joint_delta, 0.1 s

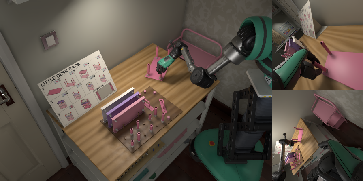R joints 8 55 -32 118 -81 56 -120, 306 -50 255, -49 86 -13, 64 26 -72, 96, tips 15 -12 123, 21 106 124, 4 106 125, -13 107 122, -28 104 102. L joints -6 34 9 90 -6 -97 105, 309 563 80, 0 9 -100, 40 -91 -8, 11, tips 15 -33 125, 18 -61 127, 6 -56 126, -10 -43 56, -22 -42 51. Torso joints 381. Base. Camera -848 728 1152, 68 0 -74, -1 -100 -1

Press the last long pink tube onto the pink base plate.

R500500500499500500499500t500500500 L502500499499500499499503t500502499i499499499m500496499r499500500l501501501 B500500500
